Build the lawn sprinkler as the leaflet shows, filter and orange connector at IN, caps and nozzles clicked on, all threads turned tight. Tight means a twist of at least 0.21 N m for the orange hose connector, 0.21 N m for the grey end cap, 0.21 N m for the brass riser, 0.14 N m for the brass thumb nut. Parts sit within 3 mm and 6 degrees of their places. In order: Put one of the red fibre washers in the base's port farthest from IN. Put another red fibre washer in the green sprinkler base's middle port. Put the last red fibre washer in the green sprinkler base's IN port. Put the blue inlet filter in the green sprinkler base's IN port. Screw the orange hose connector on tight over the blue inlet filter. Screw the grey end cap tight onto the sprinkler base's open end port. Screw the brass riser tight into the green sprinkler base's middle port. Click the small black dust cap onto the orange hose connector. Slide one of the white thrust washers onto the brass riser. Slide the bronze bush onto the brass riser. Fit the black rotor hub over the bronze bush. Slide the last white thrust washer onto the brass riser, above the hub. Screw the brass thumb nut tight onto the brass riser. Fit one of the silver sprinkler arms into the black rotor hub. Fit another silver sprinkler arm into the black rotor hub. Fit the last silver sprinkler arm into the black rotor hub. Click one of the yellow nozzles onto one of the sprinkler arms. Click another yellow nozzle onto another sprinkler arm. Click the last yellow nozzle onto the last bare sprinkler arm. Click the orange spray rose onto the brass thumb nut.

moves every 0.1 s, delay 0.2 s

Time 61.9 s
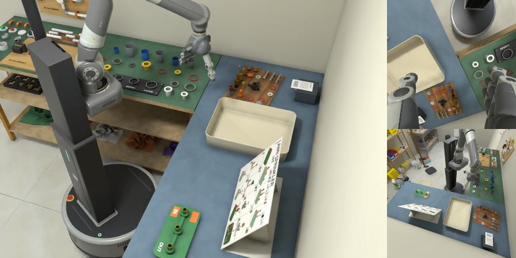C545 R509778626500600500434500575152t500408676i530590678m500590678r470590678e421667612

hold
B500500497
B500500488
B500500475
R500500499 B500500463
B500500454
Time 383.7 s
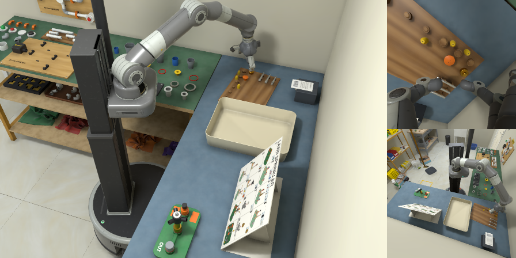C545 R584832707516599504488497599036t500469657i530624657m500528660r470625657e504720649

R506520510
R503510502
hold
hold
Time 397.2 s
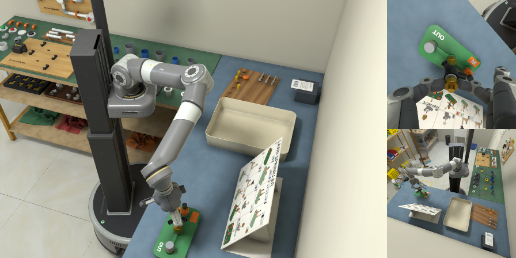C545 R486819454520598505483499599023t500475657i530605672m500522659r470594676e508729540

R500500501500509500500
hold
hold
hold
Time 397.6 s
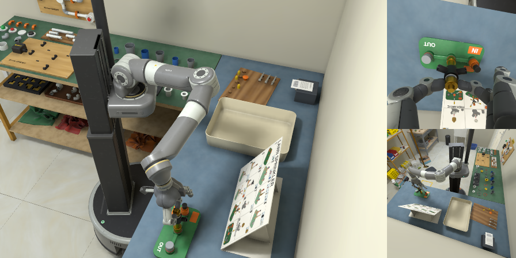C545 R486819454521598496524498597023t500475657i530605672m500522659r470594676e513736545

Rt500507497m500488495
R500500500500499501500t500503499i500501499m500495498
Rt500499500i500501500m500501500
R500500500500496500500t500498500m500502500
R500501500500482501500t500497500i500502499m500503500
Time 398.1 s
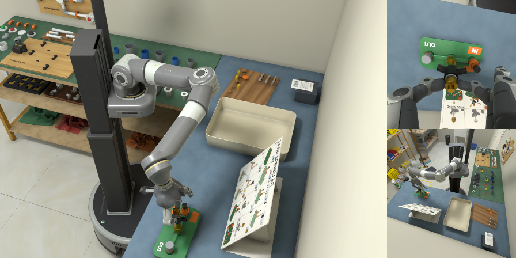C545 R486819454520598497523498597024t500475657i530605672m500522659r470594676e513736545

R500501500500468501500t500497500m500503500
R500500499500457501500t500497500r500502499
R501499499500449502500i500501500
R501499499499446502500t500499500i500503498r500505498
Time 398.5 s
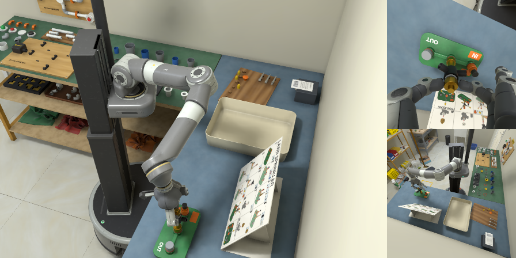C545 R486819454519598502497498600030t500472657i530606672m500525660r470594676e510732542

R501499499499446501500i500509493m500501500r500517491e487487491
R500499499499447501500i500507495r500520488
R501500500499447501500i500513490r500519488
R502499500498446501500r500514489
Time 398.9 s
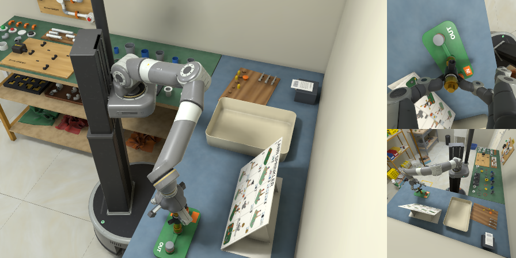C545 R486819454510599513426498567033t500470657i530607671m500527660r470600674e503724537

R501499500498446501500r500510492
R501499500498447500500
R500500500498447499500e496484508
R500500501498446499500i500505496
